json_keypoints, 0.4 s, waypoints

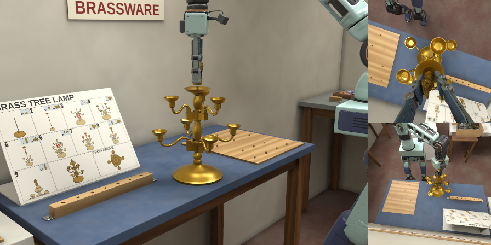R 470 325 319, 1 0 -100, -48 88 0, 27. Base. Camera -264 1295 460, 61 -76 -23, -78 -63 -1
{"arm": {"points": [469.5, 324.5, 439.3, 481.5, 303.9, 319.3, 458.8, 345.5, 319.3]}, "base": [0.0, 0.0, 0.000]}

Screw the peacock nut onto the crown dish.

{"arm": {"points": [470.1, 324.3, 432.4, 479.2, 309.0, 312.4, 462.2, 340.2, 312.4]}, "base": [0.0, 0.2, 0.000]}
